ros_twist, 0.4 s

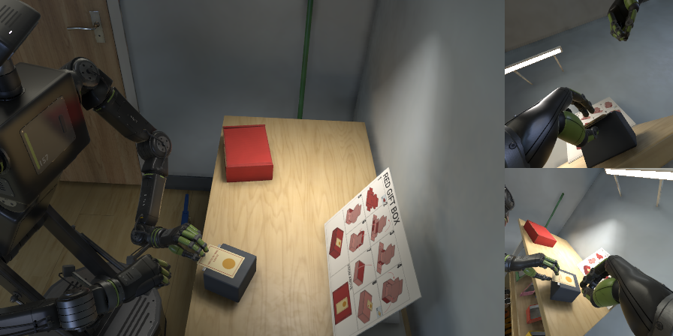R 483 -187 996, 24 48 -84, 40 74 54, 0, tips 16 43 123, 25 51 126, 6 49 125, -10 42 60, -21 40 55. L 498 -5 858, 96 -14 -26, -26 2 -97, 26, tips 15 -26 124, 23 -67 125, 6 -68 125, -10 -40 66, -21 -39 60. Base. Camera 861 -698 1888, -22 71 -67, 95 31 2

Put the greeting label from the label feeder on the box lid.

right_twist: {linear: {x: 0.000, y: 0.000, z: 0.000}, angular: {x: 0.00, y: 0.00, z: 0.00}}
right_gripper: {position: 0.000}
right_thumb: {thumb_x: 0.000, thumb_y: 0.000, thumb_z: 0.000}
right_index: {index_x: 0.000, index_y: 0.000, index_z: 0.000}
right_middle: {middle_x: 0.000, middle_y: 0.000, middle_z: 0.000}
right_ring: {ring_x: 0.000, ring_y: 0.000, ring_z: 0.000}
right_little: {little_x: 0.000, little_y: 0.000, little_z: 0.000}
left_twist: {linear: {x: 0.014, y: -0.001, z: 0.000}, angular: {x: 0.00, y: 0.00, z: 0.00}}
left_gripper: {position: 0.025}
left_thumb: {thumb_x: 0.000, thumb_y: -0.005, thumb_z: 0.000}
left_index: {index_x: -0.004, index_y: -0.001, index_z: 0.000}
left_middle: {middle_x: 0.000, middle_y: 0.000, middle_z: 0.000}
left_ring: {ring_x: 0.000, ring_y: 0.000, ring_z: 0.000}
left_little: {little_x: 0.000, little_y: 0.000, little_z: 0.000}
cmd_vel: {linear: {x: 0.000, y: 0.000}, angular: {z: 0.000}}
